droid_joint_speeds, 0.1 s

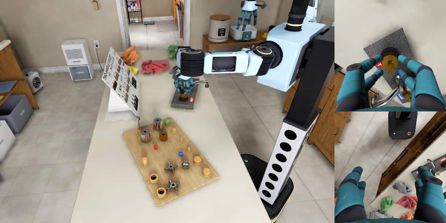R joints -21 133 52 114 -45 92 142, 363 -193 368, 0 0 -100, 0 100 0, 112, tips 19 -66 131, 19 66 131, -19 66 131, -19 -66 131. L joints 100 58 -113 108 91 -75 -127, 455 255 96, 0 0 -100, 100 8 0, 32, tips 18 24 131, 19 -24 131, -19 -24 131, -19 24 131. Torso joints 729. Base. Camera -259 1073 767, 58 -55 -61, -71 -70 -4

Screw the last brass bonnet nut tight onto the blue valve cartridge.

[0.00, 0.01, 0.00, -0.01, 0.00, 0.00, 0.00, 0.00, 0.000, 0.000, 0.000, 0.000, 0.000, 0.000, 0.000, 0.000, 0.000, 0.000, 0.000, 0.000, 0.16, 0.02, 0.17, 0.02, 0.17, -0.27, -0.02, 0.72, 0.000, 0.000, 0.000, 0.000, 0.000, 0.000, 0.000, 0.000, 0.000, 0.000, 0.000, 0.000, 0.000, 0.000, 0.000, 0.00]
